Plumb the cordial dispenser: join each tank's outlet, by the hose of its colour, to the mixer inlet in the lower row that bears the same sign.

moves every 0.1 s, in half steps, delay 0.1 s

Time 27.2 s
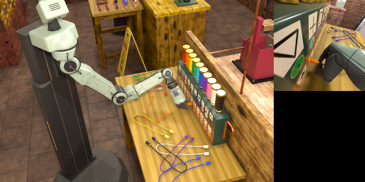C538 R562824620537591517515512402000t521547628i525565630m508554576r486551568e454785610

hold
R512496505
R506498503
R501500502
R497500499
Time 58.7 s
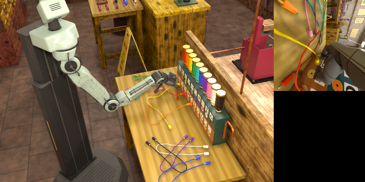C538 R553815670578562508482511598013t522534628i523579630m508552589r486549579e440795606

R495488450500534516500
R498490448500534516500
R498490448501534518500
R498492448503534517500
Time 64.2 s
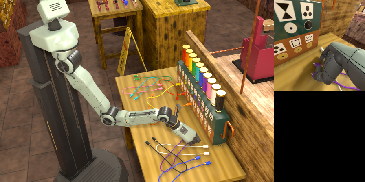C538 R561826550523589539571512430013t522534628i523579630m508552589r486549579e443794573

R502520499
R500516500
R500510500
R500504500
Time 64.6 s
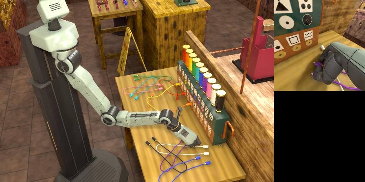C538 R561830550523589540570513430013t522534628i523579630m508552589r486549579e444793572

Rt500500501
hold
hold
R500512500499502503500t500503500i500497500
R499518498t500505500i501495500
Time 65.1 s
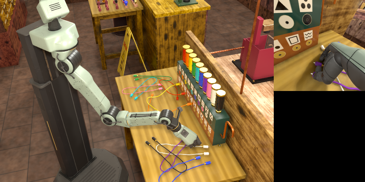C538 R561830550523589540570513430013t522534629i523579630m508552589r486549579e444793572

R498518501
Ri501495500
Ri500495500
Rt498501501
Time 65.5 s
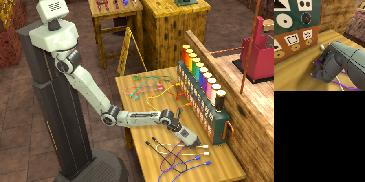C538 R561831550522589540570514430005t524539628i524574630m508552589r486549579e444793572

Rt498496501i500495501
R497512504i501495500
Rt498499500i500499500
Rt499505499i501497498m500500499r500500499
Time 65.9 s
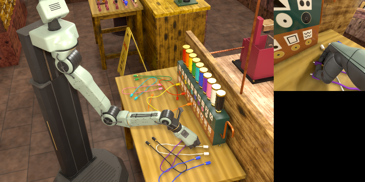C538 R561831550522589540570514430003t524538628i524568631m508552589r486549579e444793572

Rt499506499i501497498m500500497r500500498
Rt499506499i501495498m500500496r500500497
Rt499506498i501494497r500500497
Rt499507498i501493497m500500498r500500497
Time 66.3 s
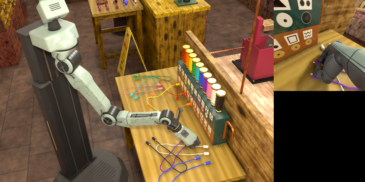C538 R561831550522589540570514430001t524540628i525569631m508553587r486549577e444793572

R498508501i501492496m500500498
R497488504t499508497
R497462511
R494436526499504498500t500509496i502491495m500500498r500501499
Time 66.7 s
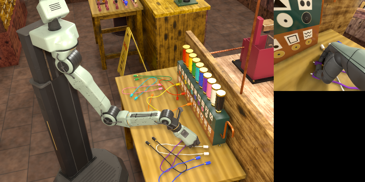C538 R561830550521589539569514430001t524540628i524568631m508553584r486549575e444793572

R488424544499508498500t500510496r500501498
R481430568499514498500i502490494m500500498r500501498
R478442588497516499500t501511495i502489494
R478458600497518499500m500500499r500500499
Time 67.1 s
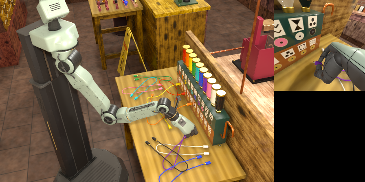C538 R558816559526589537565513425001t523541629i525569631m508553582r486550573e443794577

R479468606499518498500t501512494i502488493
R477482609500518500500
R478490611498518501500t501513494i503487493m500500499r500500499
R483498613498518501500
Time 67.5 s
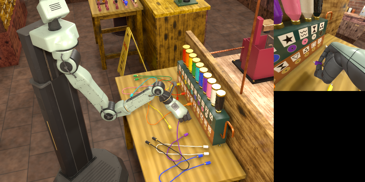C538 R554808582532589532554511416001t523541629i524569631m508553581r486550572e440797588

R486506614497518499500t501514493i503486492
R489514612497518499500
R493520610500516500500t502515492i501485490m500501499r500501499
R501528607498516501500
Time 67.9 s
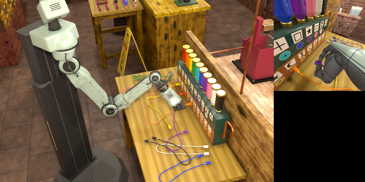C538 R550809606537590524541508409000t523541629i526569631m508553580r486550571e439796599

R509534603497518499500t502516492i501484490m500500499
R521540587497518499500
R527542565498516501500t502517491i501483489m500500499r500500499
R529534539500514500500t502518490
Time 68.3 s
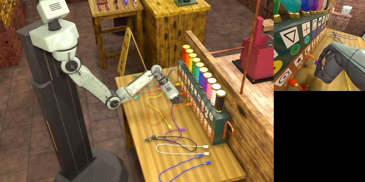C538 R552817628540590517528506404001t523541629i526568631m508553579r486551570e443792611

R524524519500512500500
R514514508t503519490i503482488m500500499r500500499
R506506503
Rt503518490i503482489m500500498r500501499
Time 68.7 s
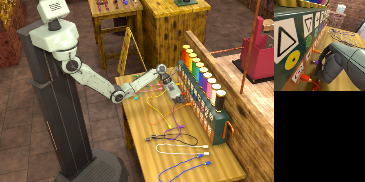C538 R558823634541590513520505402001t523541629i525569631m508553578r486551569e449787616

Rt502514493i503486492m500501498r500501498
Rt502510495i502490494m500501497
hold
R500498500
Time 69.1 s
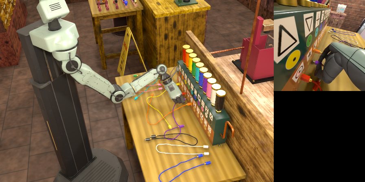C538 R558823634541590513520505402001t523541629i525568631m508554576r486552567e449787616

R505496502498498508500m500500501
R511492503496496518500
R514494504496496514500t502511495
R510498501t502510495i502491495
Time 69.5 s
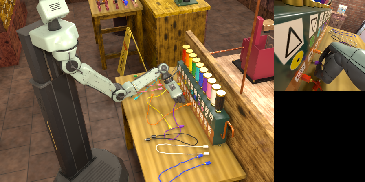C538 R559822634535593513521505402001t524541629i524568631m508554575r486552567e453784617

R507500501
R507498501
R508498502
R508500502500502500500
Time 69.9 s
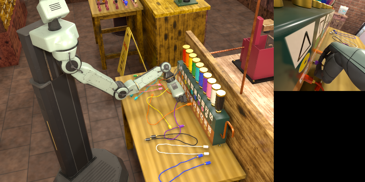C538 R561822634533594512522505403001t524541629i525569631m508554576r486552567e455782618

R505500502501504497500
R505500502502504495500t502512494i502488493
R508500502502504495500t502514493i502486492
R508498502502506495500t503516492i503484491
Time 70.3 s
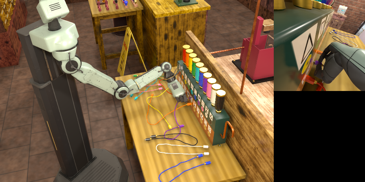C538 R562822635534593512520505402001t523541628i525569631m508554576r486552567e456781619

R511498503502504495500t504518490i504483489
R511500503500502496500t504520489i504481488
Rt504521488i504480487
hold
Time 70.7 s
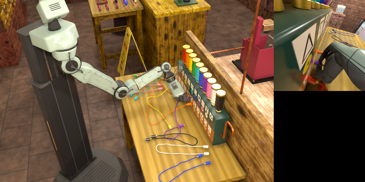C538 R562822635538592511518505402001t523541628i524569631m508554576r486552567e456781619

hold
hold
hold
hold
R510496501
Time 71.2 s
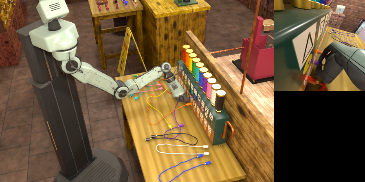C538 R562822635538592511517505402001t523541628i525569632m508554576r486552567e456781619

R515496503
R518496504
R519496505t503521489i504479486
R519498505
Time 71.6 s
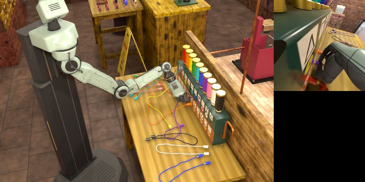C538 R563822635538592511517505402001t521542628i525569632m508554576r486552567e457780619

hold
hold
hold
R503498501
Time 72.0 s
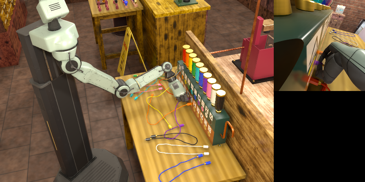C538 R564822636538592511517505402001t520542628i524569632m508554576r486552567e457780620

R497500499t503516492i503484490
R497500499t501505497i501494497
Rt499500500i499500500
Rt498499500
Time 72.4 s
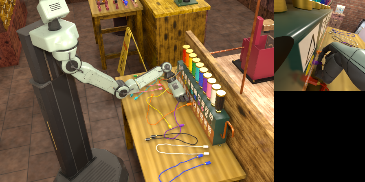C538 R564822635538592511517505402001t522541629i527569632m508554576r486552567e456781619

R499500503i499501500
Rt500498500i500501500
Rt500497499i499503499
Rt500493500i498508498m500499504r500499504
Rt501495500i498509498m500498508r500497507
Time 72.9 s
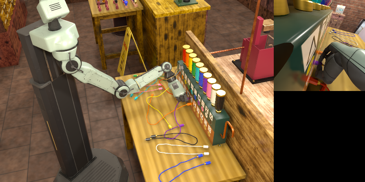C538 R564822635538592511517505402005t521539628i524572632m508554576r486552567e457780620

Rt501498500i499505499m500498509r500497509
R500500500t502499501i500500501m499499508r500498508
Ri500498500m499500506
Ri500498500r500500503
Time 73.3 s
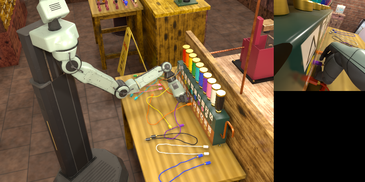C538 R564822636538592511517505402011t522536628i523579630m508552585r486548576e457780620

hold
hold
R494494497
R488486495t500497500i500502500
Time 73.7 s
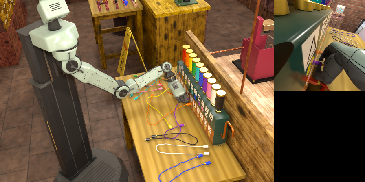C538 R563822635538592511517505402010t523535629i523578631m508552589r486548579e457780620

R483482491498494505500t500498500m500500501
R479478487497486511500i500501500
R477478479495478516500
R476480474494472522500
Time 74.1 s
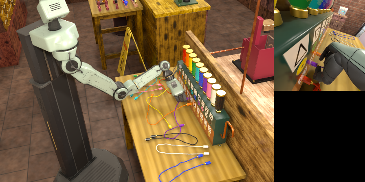C538 R559818633532594512524504403013t523533629i523579631m508552590r486548579e454783618

R477482472492470523500
R478482469489470522500
R478486469489472522500
R480490468488472520500
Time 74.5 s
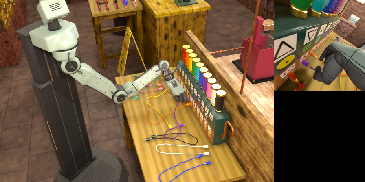C538 R553814627513599511545504411013t523533629i523579631m508552590r486548579e453785614

R480492465486470519500
R480492465486470519500
R480492465485472518500
R480494465484470516500
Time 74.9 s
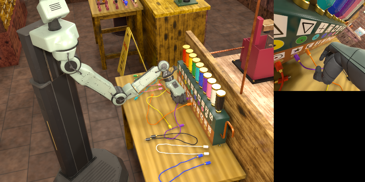C538 R548812618497600502563503423013t523533629i523579631m508552590r486548579e453786610

R483496466482470517500
R482498464481472515500
R482498464481472515500
R482500464480470513500
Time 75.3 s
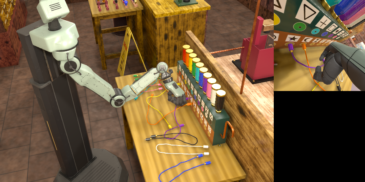C538 R543811610486598486579502439013t523533629i523579631m508552590r486548579e451788608

R484500463479470512500
R484502463479472512500
R485504465478472510500
R483506466477472508500
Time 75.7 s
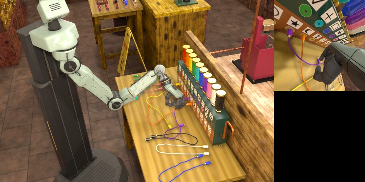C538 R540811601482593467591502458013t523533629i523579631m508552590r486548579e447791605

R483506466478470506500
R484506463478470506500
R484508463478472506500
R485510465477472504500
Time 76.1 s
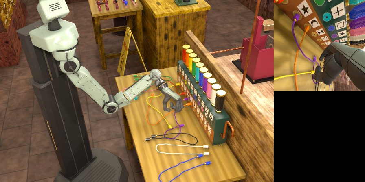C538 R536812592488585448598501479013t523533629i523579631m508552590r486548579e439796602

R484512468476472502500
R484516468475472500500
R486518467477472499500
R487520468477470497500
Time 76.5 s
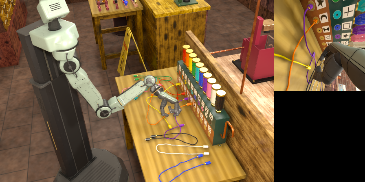C538 R534815584500573432600501501013t523533629i523579631m508552590r486548579e429801598

R488524475477470497500
R490524483476472495500
R495520491481478495500
R497516495486484496500
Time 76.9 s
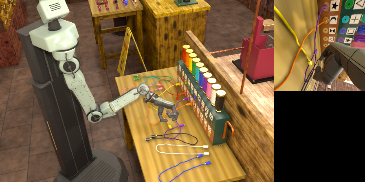C538 R532819579518561422597500522013t523533629i523579631m508552590r486548579e415805593

R499508498492490498500
R500504500
hold
hold
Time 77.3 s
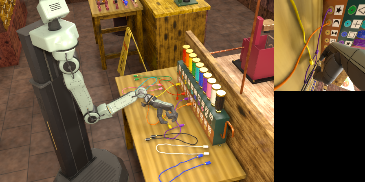C538 R532820578523556421596500528013t523533629i523579631m508552590r486548579e410805592

hold
R501508497
R501518497
R499524498
R499526498
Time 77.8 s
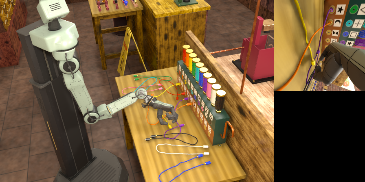C538 R533823578523556421596500528013t523533629i523579631m508552590r486548579e410805592

R500526500
R500524500t500502500i500498500
R500520500t499505500i500495500
R500516500
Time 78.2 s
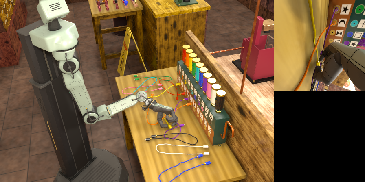C538 R533828578523556421596500528012t523534629i523578631m508552590r486548579e409806591

R500510500t500503500i501495500
Ri500495500
Rt500501500i500495500
Rt500502500i501494500
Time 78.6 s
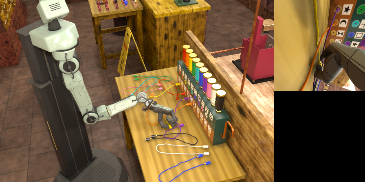C538 R533830578524556421596500528005t522538629i524573631m508552590r486548579e409806591

Rt500503500i501494500
Rt501503498i501495497
R496504497t501512494i502487493m500500497r500500498
Rt502520490i504480488m500500496r500500496
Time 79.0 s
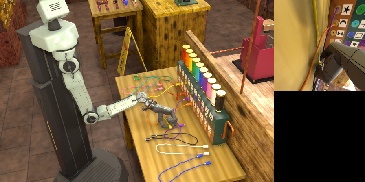C538 R533830578524556421596500528003t522539629i524571631m508552590r486548579e409806591

Rt503522488i505479487
Rm500500496r500500497
Rm500500496r500500497
Rr500501497
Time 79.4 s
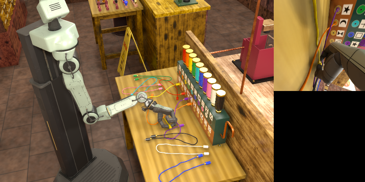C538 R533830578524556421596500528002t522540628i524570631m508552584r486548575e408806591

R500500500i505478486m500500496r500501497
R499488503r500501497
R499470507t503520490i504480488m500500496r500501497
R501452518500492500500t502516492i503483490m500500497r500501497
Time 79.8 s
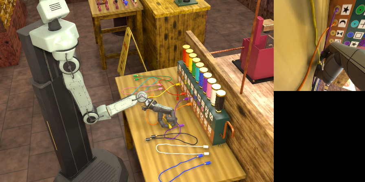C538 R533828578523556421596500528002t522540629i524570631m508552580r486550571e409806591

R502444529498482501500t502512494i502487493m501500497r500501497
R504444539499472503500t502510495i499488493m500501497
R507446549500464504500t504512495i497487492r500502498
R506448556500462504500t504515493i502484490m500502499r500501499
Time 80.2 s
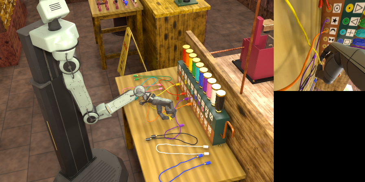C538 R534816586535556425590501544002t520541628i525570632m508553576r486551567e409806592

R507452562499462503500t504517492i503482489
R510458563499462503500t503519490i502480487
R512460562500462504500t504521489i504478485
R513464564500460504500
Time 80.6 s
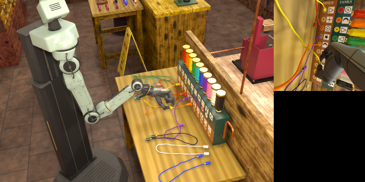C538 R536806600554557438573504568002t520541628i525570632m508554575r486552567e410805592

R513466568501460502500
R516468569499462503500
R516472569500462504500
R519476570500460504500
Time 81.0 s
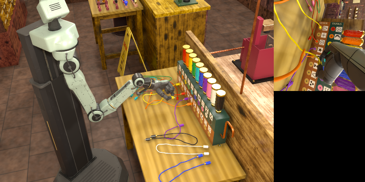C538 R540798616569558456550507586002t519541628i525570632m508554575r486552567e416804594

R522478568499462503500
R525482569499462503500
R527486569499460503500
R534492568497460504500
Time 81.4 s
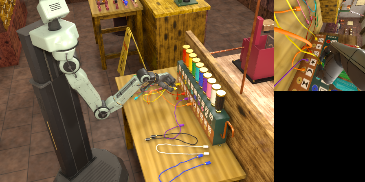C538 R545794632578559476523509597002t519541628i525570632m508554575r486552567e426802596

R538498564497462504500t504520490
R540506551499462503500
R539512538499462503500
R533514523498468501500
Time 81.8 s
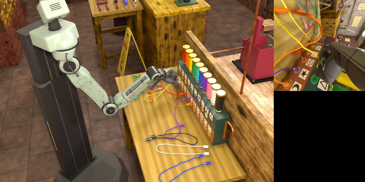C538 R553794646580560498494511599001t518542627i525570632m508554575r486552567e439796599

R525514511498476501500
R514510504501486502500
Rt504518491i504479485
Rt503514494i503483489m500500499
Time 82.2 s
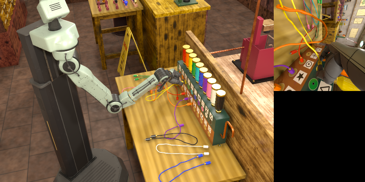C538 R558797649579560510478512597001t518542627i525570632m508554575r486552567e447792599

Rt502510496i502486491r500501499
Rt503508497i503487492
Rr500500501
Rm500500501
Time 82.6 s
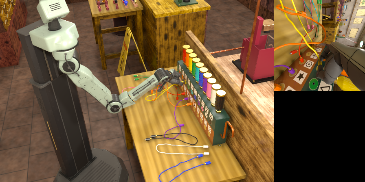C538 R558797649579560510478512597002t518541627i524570632m508554574r486553566e447792599

R500500500
hold
R503500501498502501500
R505500502497506506500
R508500502498510508500
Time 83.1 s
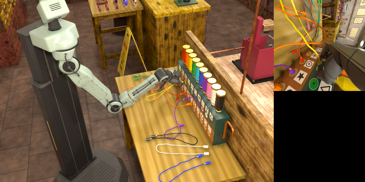C538 R558797649579561509480512597002t518541627i525569632m508554575r486552567e447792599

R510500501
R509500500
R509500500
R507500501500498500500
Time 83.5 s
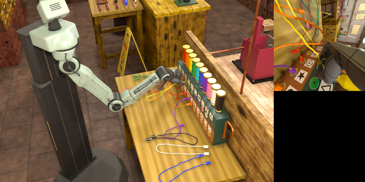C538 R560797649577564505483512598002t518541627i525569632m508554575r486552567e449791600

R505498502498496501500
R507500501498494501500t502511496i502487491
R509500500500494500500t502513495i502485490
R509500500500496500500t502515494i502483489
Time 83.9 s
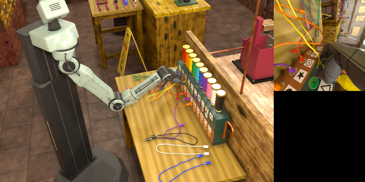C538 R561797650576564508480513597002t518541627i526569631m508554575r486552567e451790600

R510500501500496500500t503517493i503481488
R513500502t503519492i504479486
R515502503500498500500t503520491i503478485
R517500502500496500500
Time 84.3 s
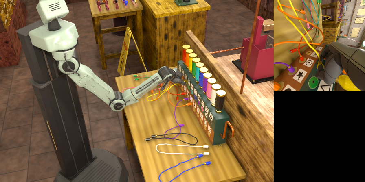C538 R561797650576564510477513596002t517541627i524569631m508554575r486552567e452789600

R520500503500496500500
R523502503
Rt507521490i503479486
hold
